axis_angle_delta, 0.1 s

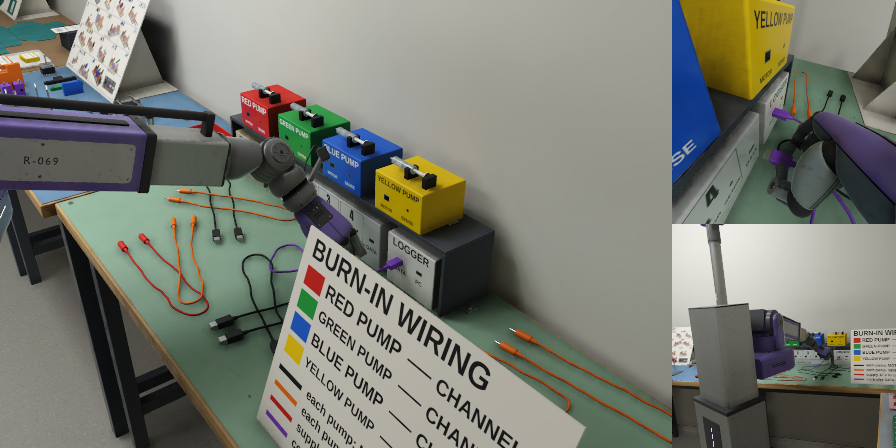R 709 154 851, 40 23 -89, 38 -92 -6, 0, tips 19 34 105, 19 60 103, 7 32 70, -8 29 64, -17 31 56. Base. Camera 483 -861 1530, 16 84 -51, 98 -20 -1

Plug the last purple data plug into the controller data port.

position: 0.0 0.0 0.0; rotation: 0.30 -0.75 0.59 0.1; thumb: 0.0 1.0 -0.5; index: 0.1 -0.8 -0.4; middle: 0.0 0.0 0.0; ring: 0.0 0.0 -0.2; little: 0.1 0.0 0.0
